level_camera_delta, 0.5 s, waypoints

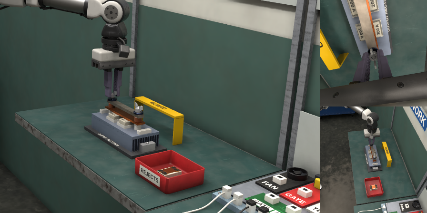R -110 411 1419, -1 100 0, -81 -1 -58, 16. Camera 1310, 2 30 95, 100 -5 0

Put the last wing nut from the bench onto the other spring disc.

R500500500500501500526
